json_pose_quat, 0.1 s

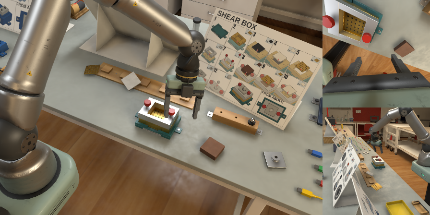R 396 -294 120, -33 -9 -94, 48 -87 -8, 80. Base. Camera -204 -481 802, 63 27 -73, 43 -90 5
{"arm": {"position": [0.396, -0.294, 0.120], "rotation": [0.002, 0.951, 0.254, -0.175], "gripper": 0.080}, "base": [0.000, 0.000, 0.000]}

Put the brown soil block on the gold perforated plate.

{"arm": {"position": [0.392, -0.305, 0.119], "rotation": [-0.015, 0.893, 0.402, -0.200]}}
